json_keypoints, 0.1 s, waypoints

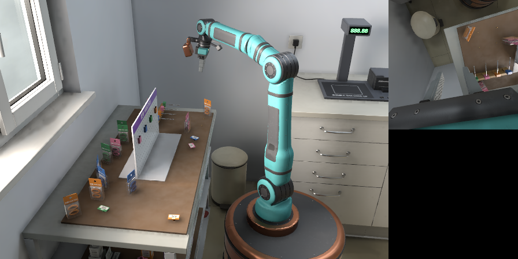R 515 -403 1074, 12 1 -99, -6 100 0, 42. Camera 76 1535 1768, 21 -85 -48, -97 -24 -1
{"arm": {"points": [500.5, -403.7, 1193.0, 516.8, -433.9, 1073.9, 512.9, -371.8, 1073.9]}}

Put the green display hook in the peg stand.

{"arm": {"points": [557.2, -360.4, 1121.1, 594.4, -388.0, 1006.2, 588.0, -326.2, 1006.1]}}
